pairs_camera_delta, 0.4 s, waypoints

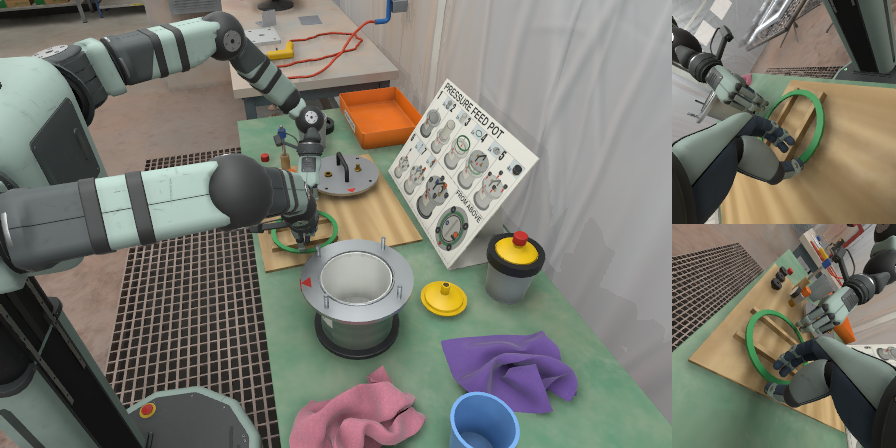R -73 44 994, 4 78 63, 4 -63 78, 19, tips 13 24 104, 20 55 105, 5 55 105, -9 34 55. L -74 -55 1118, 3 77 63, 2 -63 77, 20, tips 13 -23 104, 20 -55 105, 5 -55 105, -8 -34 56. Camera 719, -3 -77 -63

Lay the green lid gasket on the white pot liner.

R: position x=-5 y=+16 z=+28 grip=-1 thumb thumb_x=+0 thumb_y=+0 thumb_z=+0 index index_x=+0 index_y=+0 index_z=+0 middle middle_x=+0 middle_y=+0 middle_z=+0 ring ring_x=+0 ring_y=+0 ring_z=+0 | L: position x=+1 y=+20 z=+18 rotation rx=+0.3 ry=+0.1 rz=-0.2 grip=+1 thumb thumb_x=+0 thumb_y=+0 thumb_z=+0 index index_x=+0 index_y=+1 index_z=+0 middle middle_x=+0 middle_y=+0 middle_z=+0 ring ring_x=+0 ring_y=+0 ring_z=+0
